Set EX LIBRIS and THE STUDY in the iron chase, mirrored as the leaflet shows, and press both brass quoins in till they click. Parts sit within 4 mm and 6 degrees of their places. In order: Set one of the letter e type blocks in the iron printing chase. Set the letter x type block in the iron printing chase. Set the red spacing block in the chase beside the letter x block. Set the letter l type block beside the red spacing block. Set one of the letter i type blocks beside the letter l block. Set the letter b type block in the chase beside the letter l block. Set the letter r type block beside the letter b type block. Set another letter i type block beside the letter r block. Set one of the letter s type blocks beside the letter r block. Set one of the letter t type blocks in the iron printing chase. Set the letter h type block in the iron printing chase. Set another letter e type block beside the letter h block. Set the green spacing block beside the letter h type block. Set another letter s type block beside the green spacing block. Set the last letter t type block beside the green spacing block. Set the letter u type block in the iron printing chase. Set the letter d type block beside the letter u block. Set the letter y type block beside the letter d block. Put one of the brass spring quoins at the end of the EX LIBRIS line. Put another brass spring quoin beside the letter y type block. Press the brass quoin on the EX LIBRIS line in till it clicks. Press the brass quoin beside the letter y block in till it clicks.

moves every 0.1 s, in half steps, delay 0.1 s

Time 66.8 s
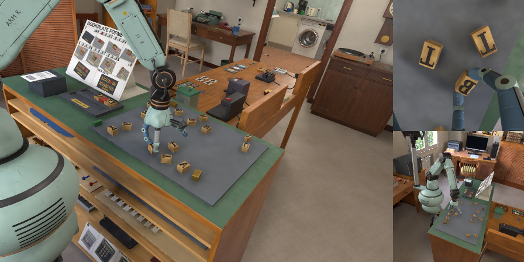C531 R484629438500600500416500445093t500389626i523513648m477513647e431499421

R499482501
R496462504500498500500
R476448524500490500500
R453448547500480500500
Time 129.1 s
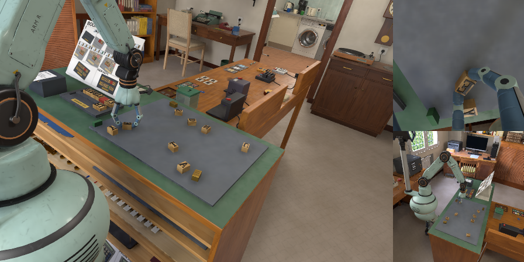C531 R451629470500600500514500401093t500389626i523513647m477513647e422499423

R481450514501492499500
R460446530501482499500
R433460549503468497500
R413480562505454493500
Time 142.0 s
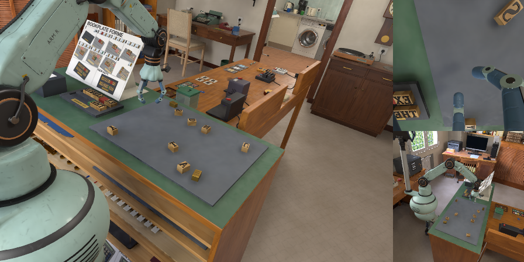C531 R470616503499600499532500405101t500389626i528516647m472516647e431513435

R617506541501526499500
R606512537501520499500
R574520526501512499500
R539526514
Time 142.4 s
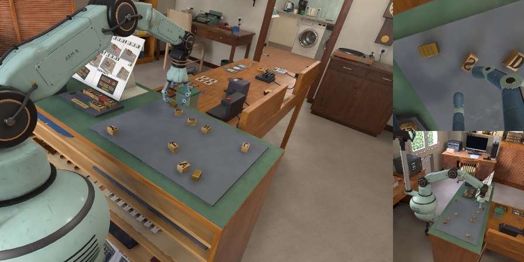C531 R494618511499600499514499401101t500389626i528516647m472516647e447531441

R512516505
R501506501
hold
hold
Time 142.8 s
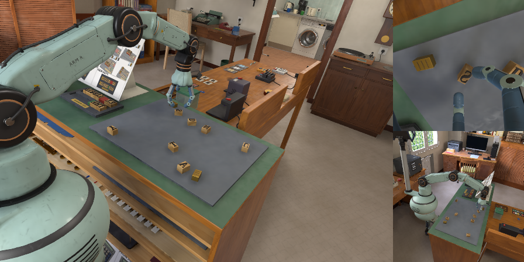C531 R497621512499600500513500401101t500389626i528516647m472516647e451538442

R501518501501502499500
R503534500501504499500
R503536500
R500528500
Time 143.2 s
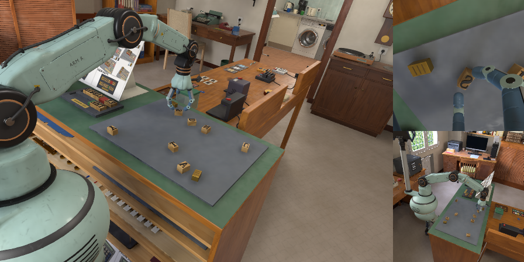C531 R497626512500600500511500401101t500389626i528516647m472516647e451539442

R499516501
hold
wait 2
Ri497498501m504498500
hold
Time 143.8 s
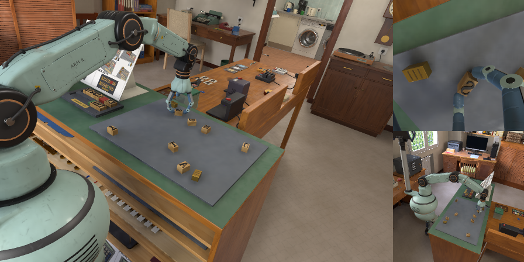C531 R497629512500600500511500401101t500389626i528516647m472516647e452541443

Ri496498500m504498500
Ri495498499m504497500
Rm503498500
Ri495498499m504498499
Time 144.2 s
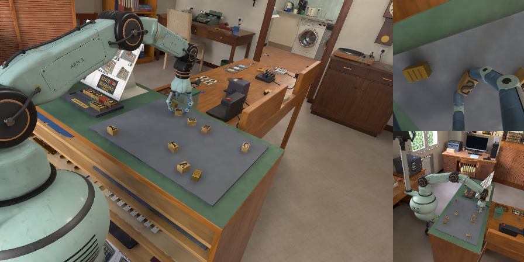C531 R497629512500600500511500401096t500389626i525514647m476514647e452541443

Ri495498499m506498498
Ri495498499m507497498
Ri494499499m507498498
Ri493500499m507499498
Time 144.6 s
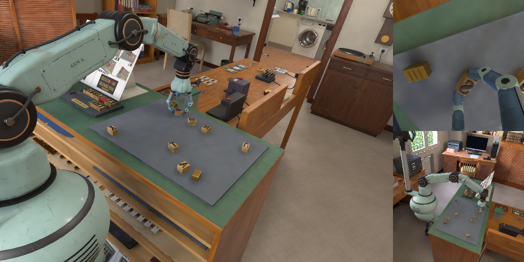C531 R497629512500600500511500401093t500389626i524512647m477512647e452541443

Ri492500498m508500498
hold
R500498500
R500482500
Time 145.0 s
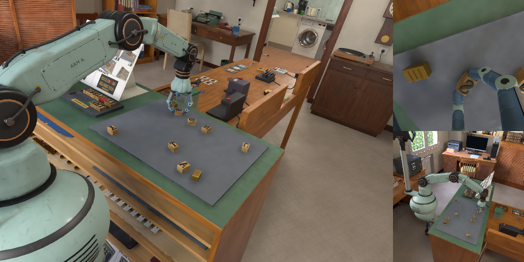C531 R497629512500600500511500401093t500389626i524513647m478512647e452541443

R495464497
R469450490500496500500
R442446482500490500500
R411462475501482499500
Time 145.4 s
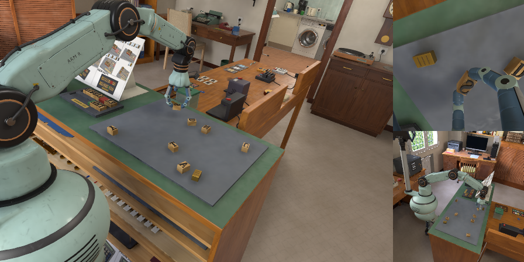C531 R493620511500600501514501401093t500389626i524513647m478512647e449534441

R391482468503474497500
R383492465503470497500
R383496465503468497500
R381500469502464496500
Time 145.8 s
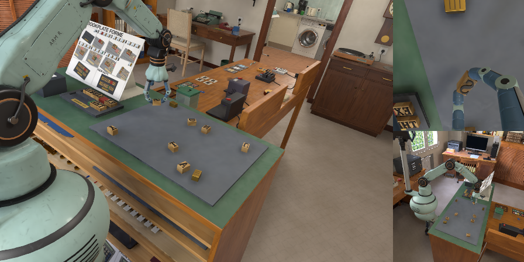C531 R469616504502600504533503406093t500389626i523513647m478512647e434514435

R381500478502462496500
R380500489503464497500
R380500500504464496500
R380500510503464495500
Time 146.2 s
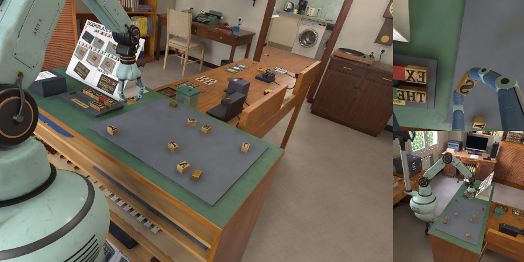C531 R443616500504600508558504419093t500389626i523513647m478512647e418504430

R380498519502466496500
R380500524502468496500
R382502524502470496500
R391508522502476496500
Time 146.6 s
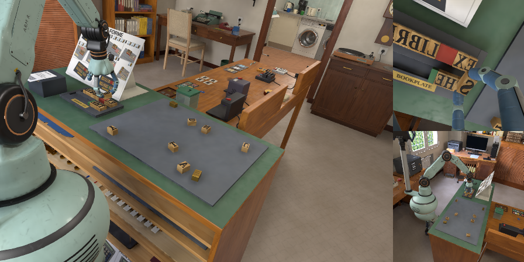C531 R419616504507599510575502434093t500389626i523513647m478512647e405502429

R405514520501482499500
R440522514500490500500
R473528506
R491518502501500501500
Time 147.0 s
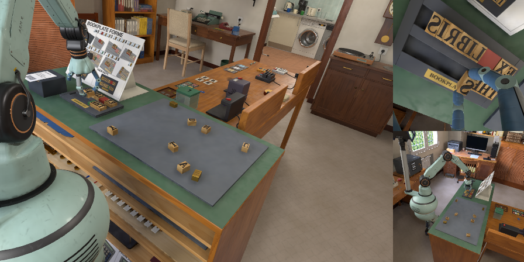C531 R399620508508599512584500446093t500389626i523513647m478512647e396506431

hold
hold
hold
R503512500
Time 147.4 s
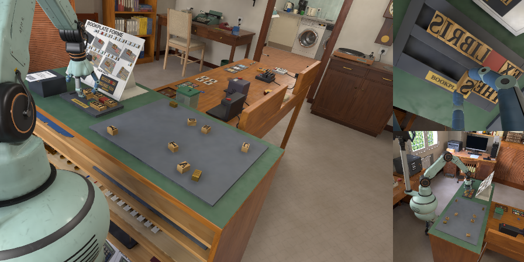C531 R398622508507599512584501446093t500389626i523513647m478512647e395507432

R501524499500502503500
R501526499
R501520499
R499512499
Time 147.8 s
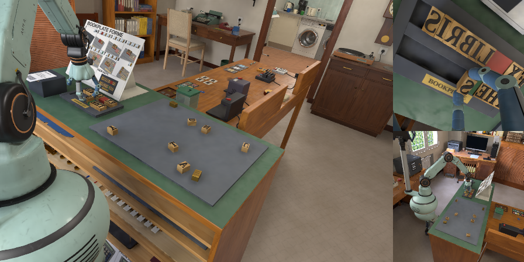C531 R399626508506599512583502445093t500389626i523513647m478512647e396508433

R497506497499500501500
R501506499490500506500
R505506503484500512500
R505506503487500509500
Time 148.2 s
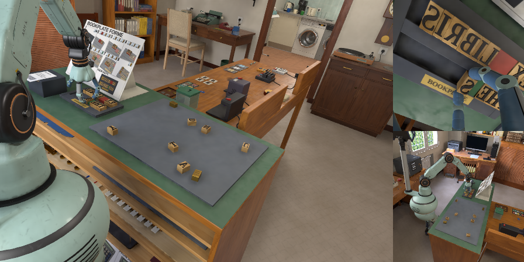C531 R399628507503600507583502445093t500389626i524513648m478512647e396510435

R506504500491500505500
hold
Rm507499498
Ri493500498
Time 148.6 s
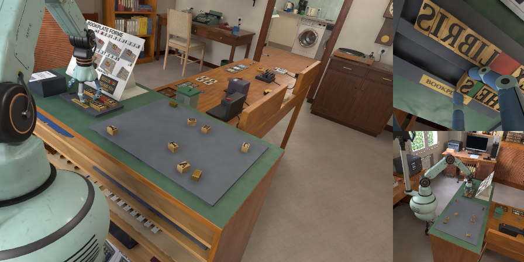C531 R399628508499600502583502445093t500389626i524513647m478512647e398513438

Rm507500498
Ri504502500m496502500
Rm497502499
hold
Ri504503500m496502500
R501500501i504503500m497502501
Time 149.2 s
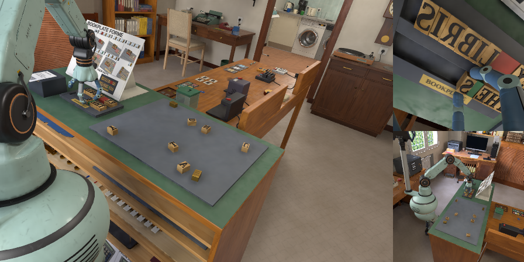C531 R399629508499600502583502445097t500389626i526514647m475514646e398513438

Ri505503501m498501501
hold
Ri504501501
Ri503500501m501500500
Ri502499501
Ri502498501
Ri502497501
Ri503498501
R500498500i504498501
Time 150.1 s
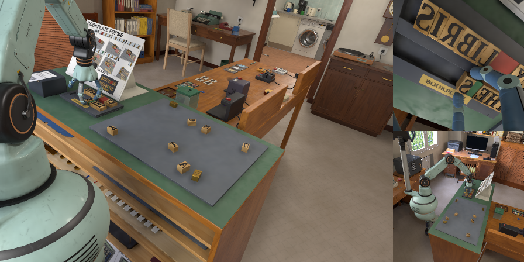C531 R400628508499600502583501445098t500389626i526514647m473515647e398513438

R500482500i505500501
R504464499500498500500i505502500
R527452482500492500500i501503499m499500500
R552448462500486500500i498502499
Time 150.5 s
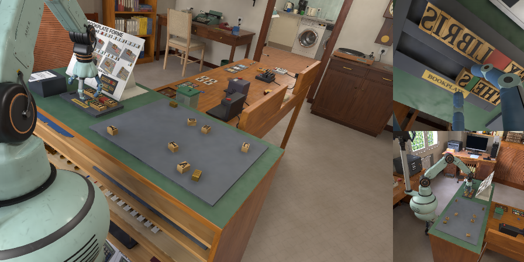C531 R401623507499600502584502446101t500389626i530514648m473515647e399511436

R577462445500478500500m499501500
R593482433497470500500i498501499
R599496428497462500500
R599500428499458499500
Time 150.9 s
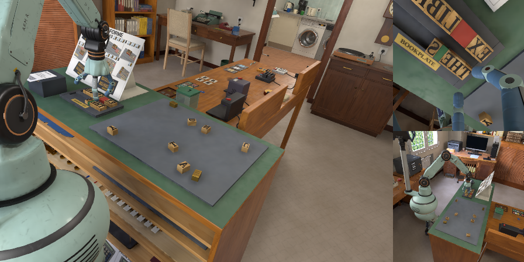C531 R415616496499600502591502460101t500389626i528516647m473516647e405501427

R599500428500454497500
R599500428497452497500
R600500429497452497500
R599500431499450499500
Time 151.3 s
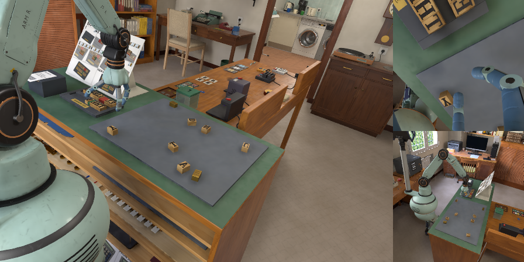C531 R440616478499600501600501498101t500389626i527516646m472516647e414495420

R599500428499450499500
R601500426497450497500
R600500429497452497500
R600502429499454499500
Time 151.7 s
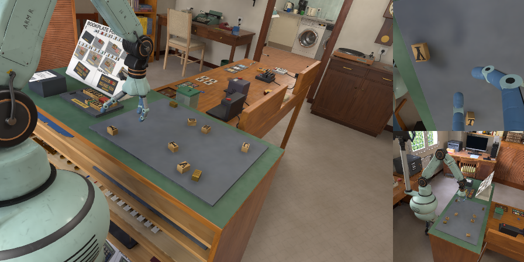C531 R462616462499600501594501535101t500389626i527516646m472516647e423493414

R601502426499458499500
R599502428499462499500
R594506435497468497500
R587510441497474497500
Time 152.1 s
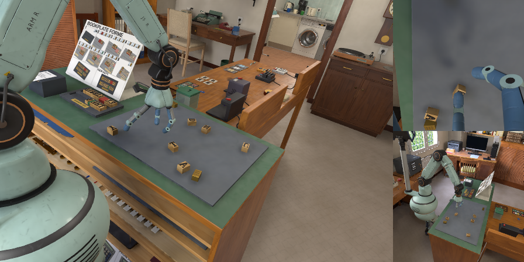C531 R484617447499600501579500562101t500389626i527516646m472516647e435493409

R559520458499486499500
R530524479
R512518492
hold
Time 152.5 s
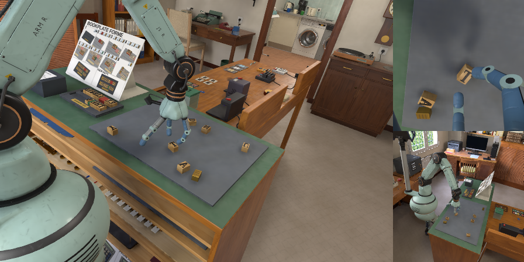C531 R495621439499600500573500569101t500389626i527516646m472516647e444495407

hold
hold
R498518504500506500500
R500536506500512500500
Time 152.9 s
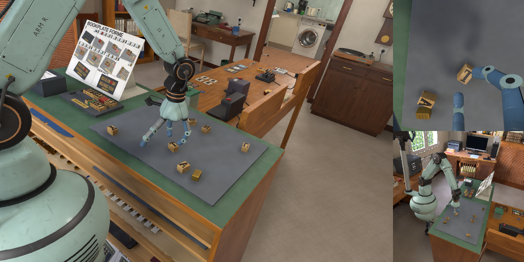C531 R495621439500600500573500568101t500389626i527516646m472516647e444496407

R501536504
R500528500
R500514500
hold
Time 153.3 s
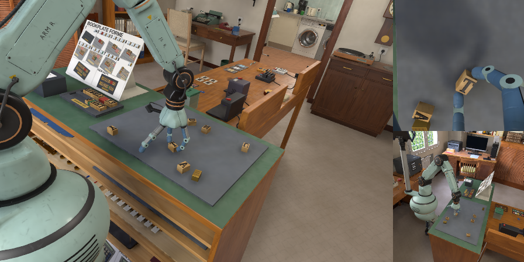C531 R495628439500600500576500565101t500389626i527516646m472516647e447499410

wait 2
Ri497498501m504498500
hold
Ri496498500m504498500
Ri496497499m504498499
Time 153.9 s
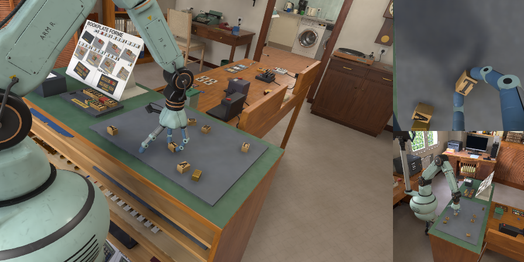C531 R495629440500600500576500565097t500389626i525515647m475514647e448499410

hold
Ri495497499m505497499
Ri494498499
Ri494500499
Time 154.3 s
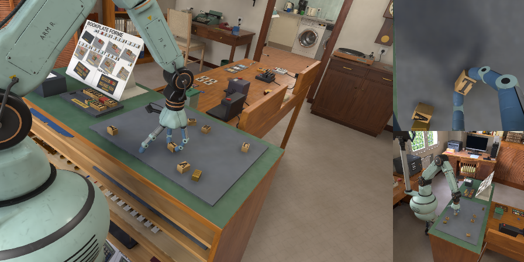C531 R495629440500600500576500565094t500389626i524512647m477512647e448499410

Ri493500499m506499499
Ri492501498m507500498
Ri491501498m508501498
hold
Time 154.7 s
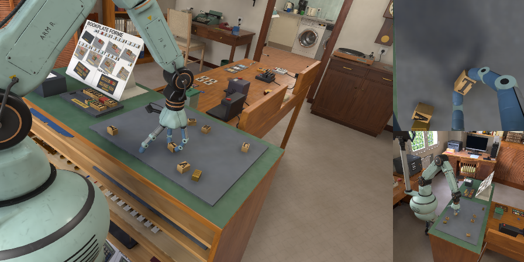C531 R495629440500600500576500565093t500389626i523513647m477512647e448499410

R500498500
R499482501
R494462505500502500500
R470450521500508500500
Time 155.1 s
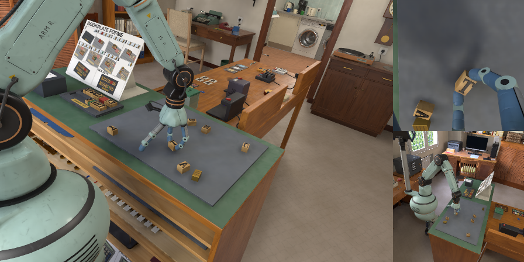C531 R495626440500600500576500564094t500389626i522514648m477513647e447498410

R444446539501514499500
R417464558501522499500
R401484569503530500500
R397496573504536499500
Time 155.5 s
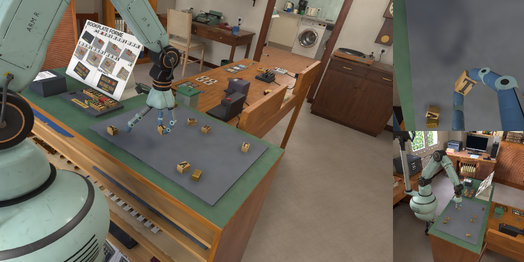C531 R480617450501600501584499554094t500389626i522514648m477513647e435493409

R395500575504540499500
R397500573506544500500
R395500575507546502500
R397502573507546502500
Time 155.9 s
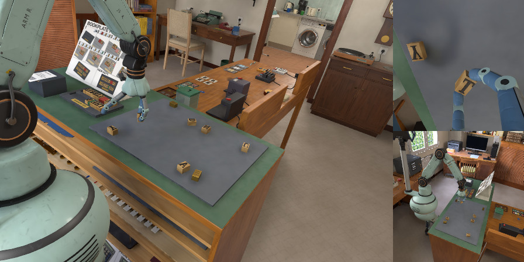C531 R460616464503600503596496528094t500389626i522514648m477513647e422492413

R395502575507548502500
R394500576507548502500
R396500576507546502500
R396502576508544503500
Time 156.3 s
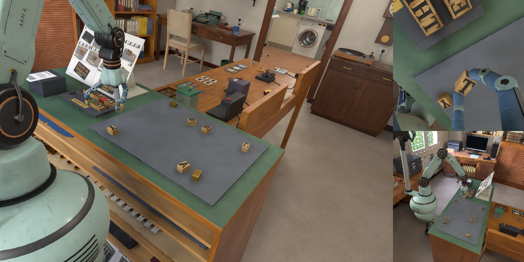C531 R434616482505600506599496488094t500389626i522514648m477513647e412494418

R394502576508542503500
R394500576507540502500
R397502573507536502500
R402508571507528502500
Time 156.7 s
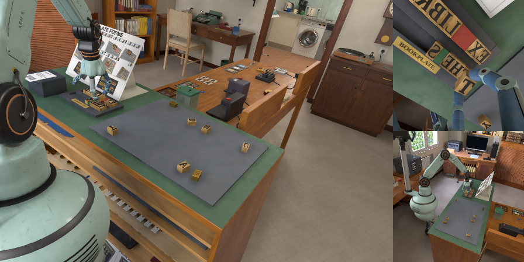C531 R411616499507599509591498458094t500389626i522514648m477513647e402499425

R414514563505522503500
R442524541504514502500
R472528520
R491518508501500501500
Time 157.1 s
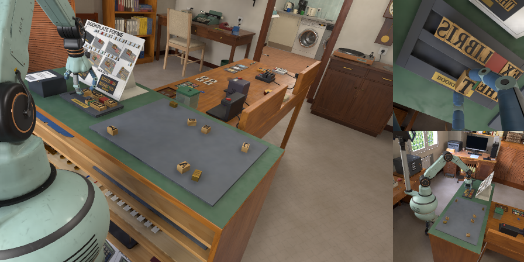C531 R395620510508599511583499445094t500389626i522514648m477513647e394507432

hold
hold
hold
R503512497500498503500
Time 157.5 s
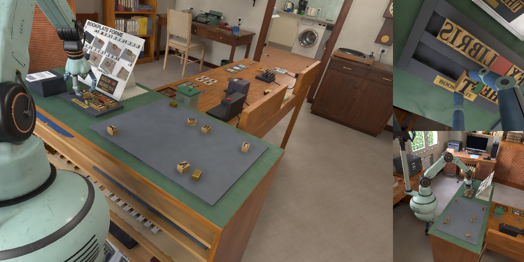C531 R395622511507599511584500445094t500389626i522514648m477513647e394509433

R503522497501498504500
R501524499
R500520500
R499512499
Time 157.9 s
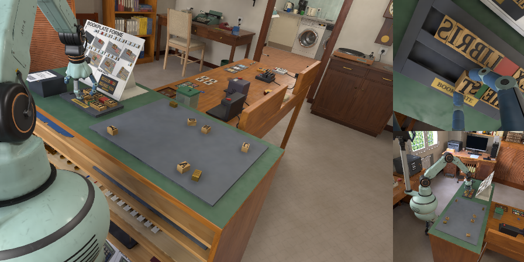C531 R395625511505599512584502446094t500389626i522514648m477513647e394510435

R499506496499500501500
R501506499491500508500
R505508503484500512500
R507508505487500509500i493499498m506500498
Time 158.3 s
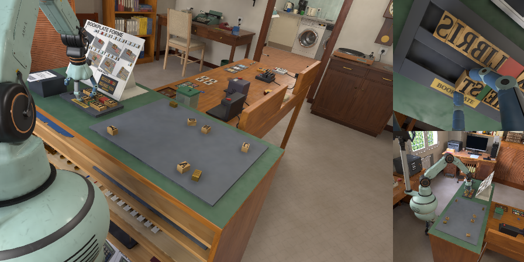C531 R395628510502600507584503446094t500389626i523515648m477513647e395511436

R504504502493500507500
R503502500
hold
hold
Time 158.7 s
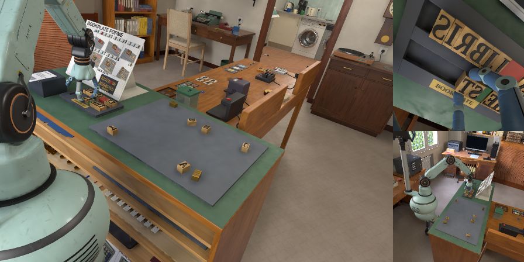C531 R396628510498600502584503446094t500389626i522514647m477513647e397515439

Ri504502500m496502500
hold
Rm497503500
Ri504503500m496503500
Ri505504501m497503500
Ri506504501
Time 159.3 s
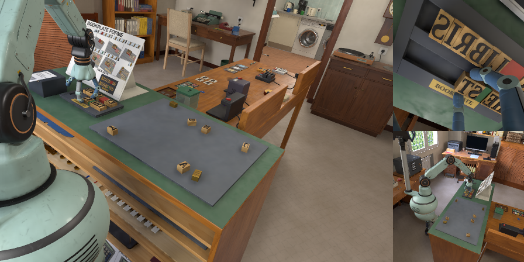C531 R396628510498600502584503446098t500389626i524515647m473515647e397515439

Rm500500501
Ri505502502m502499501
Ri505501501m503497500
Ri504500501m503496500
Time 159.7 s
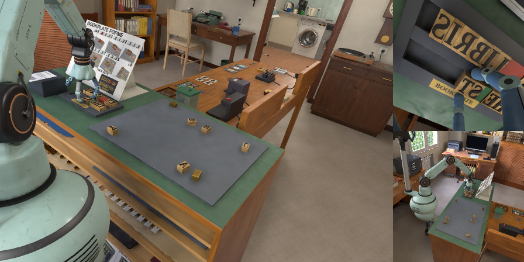C531 R396628510498600502584503446101t500389626i525517647m472517647e397515439

R501502501i504499501m504495499
Ri504498501
R501498501m501500500
R501484501i504498501m498502500
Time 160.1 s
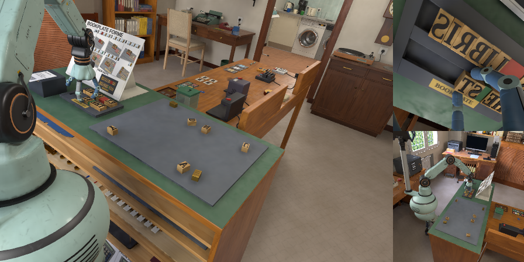C531 R396628510498600502584503446096t500389626i526516648m476512647e397514439

R506464500i504499501m498503500
R532450490i500501500
R562448480i499502499m499502500
R589464471499498499500m499501500
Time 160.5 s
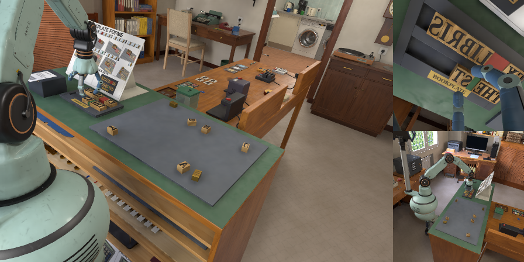C531 R401620509498600502584503446100t500389626i528515648m474515647e399510436

R608484465499496499500i500501499m499501500
R617496463499496499500
R618500462499496499500
R618500462499496499500m499500500
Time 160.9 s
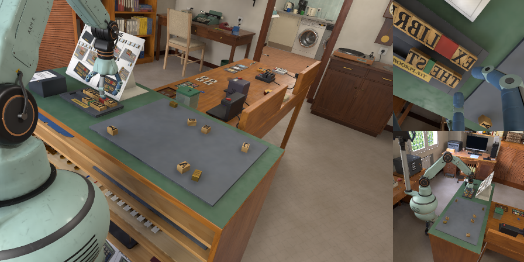C531 R425616501498600502585503448101t500389626i528516647m473516647e409505431

R617500463499496499500
R617500463499494499500
R617500463499494499500
R618500462499494499500
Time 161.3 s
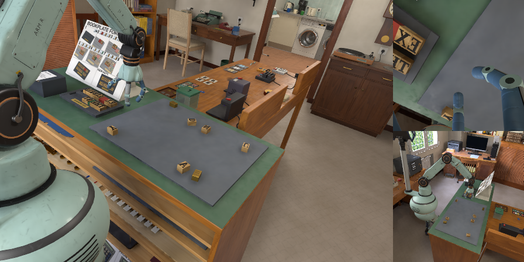C531 R451616493498600501587503451101t500389626i528516647m472516647e421503428

R616500461
R617500463500496497500
R618502462500494497500
R620502463499494499500
